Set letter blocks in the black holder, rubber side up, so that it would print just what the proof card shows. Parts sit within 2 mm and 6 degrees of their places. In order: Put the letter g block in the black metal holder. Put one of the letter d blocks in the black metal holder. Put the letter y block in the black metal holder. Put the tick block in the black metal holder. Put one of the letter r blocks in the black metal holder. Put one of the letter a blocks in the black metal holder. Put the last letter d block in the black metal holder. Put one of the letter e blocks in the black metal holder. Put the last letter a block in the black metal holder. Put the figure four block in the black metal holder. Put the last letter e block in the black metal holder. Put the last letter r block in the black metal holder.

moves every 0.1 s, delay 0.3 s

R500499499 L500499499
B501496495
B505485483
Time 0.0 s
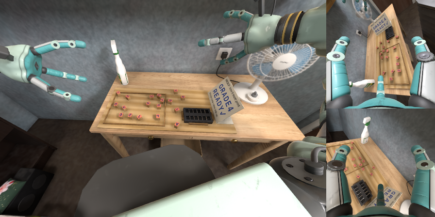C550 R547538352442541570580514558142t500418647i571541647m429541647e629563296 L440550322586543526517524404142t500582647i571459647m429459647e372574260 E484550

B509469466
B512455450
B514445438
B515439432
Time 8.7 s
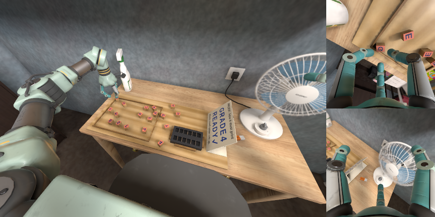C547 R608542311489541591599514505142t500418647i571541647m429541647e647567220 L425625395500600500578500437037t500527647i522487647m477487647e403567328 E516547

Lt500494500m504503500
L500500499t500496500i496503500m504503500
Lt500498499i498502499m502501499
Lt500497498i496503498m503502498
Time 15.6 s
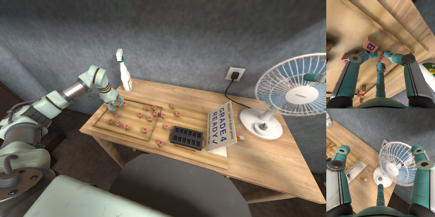C547 R608542311489541591599514505142t500418647i571541647m429541647e647567220 L431631378503598518425491565018t500518647i513493646m485490647e389583311 E516547

hold
L500498499
L500494499
L500488499500501501500
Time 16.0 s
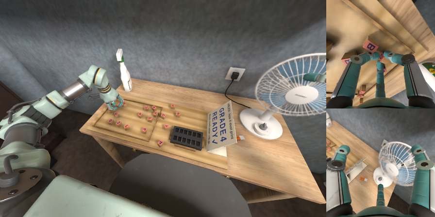C547 R608542311489541591599514505142t500418647i571541647m429541647e647567220 L431631378503598518425491565014t500517647i509494645m486491647e389583311 E516547

L502477498501505504500
L504470497502510508500m503505498
L509473496504518514500e504475513
L512482494504524520500e506472515
L516491493503531527500e513473520
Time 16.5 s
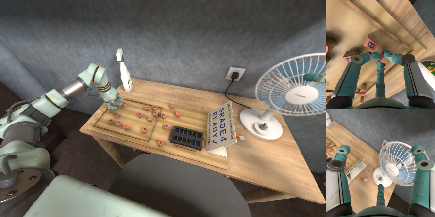C547 R608542311489541591599514505142t500418647i571541647m429541647e647567220 L432627378501598518427489567014t500517647i509494645m486490647e389579313 E516547

L518494492502535531500e520476524
L519496492500536532500e525472527
L518496492498533531500e528465528
L516497492495531531500e534457530
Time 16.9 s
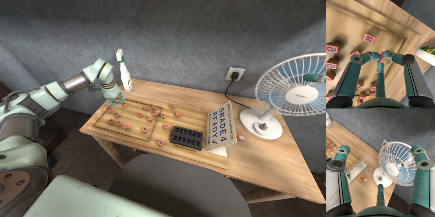C547 R608542311489541591599514505142t500418647i571541647m429541647e647567219 L435621377484596524454471584014t500517647i509494645m485491647e392570319 E516547

L517497492493531534500e545453532
L517498491490532537500e556453533
L518498491487532541500e572454534
L518499491485530543500e580460530
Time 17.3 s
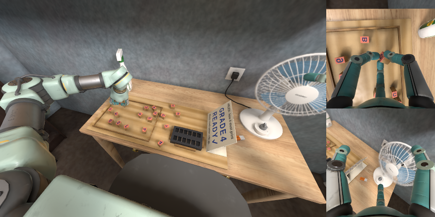C547 R608542311489541591599514505142t500418647i571541647m429541647e646567219 L441620375461586533503465594014t500517647i509494645m485491647e402557328 E516547

L518499491482528544500
L518499492481524543500
L516500492481520539500
L513500494483515533500
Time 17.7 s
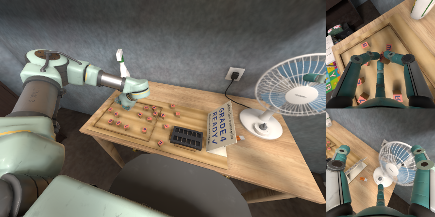C547 R608542311489541591599514505142t500418647i571541647m429541647e646567219 L447619372438567541549491587014t500517647i509494645m485491647e427543339 E516547

L509501494486511525500
L506504496490507518500m502505498
L503512497
L501519498498501504500
